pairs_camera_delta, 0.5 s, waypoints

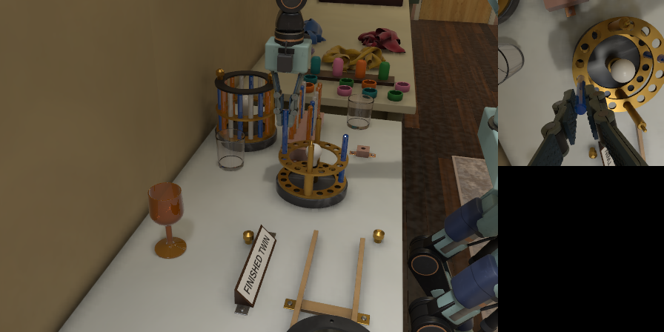R 87 -116 1136, 0 86 51, 97 12 -21, 12. Base. Camera 669, 0 -86 -51

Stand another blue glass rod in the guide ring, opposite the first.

position x=+1 y=+40 z=+23 rotation rx=+0.0 ry=-0.1 rz=+0.1 grip=-12 | base forward=+0 left=+0 turn_left=+0.0
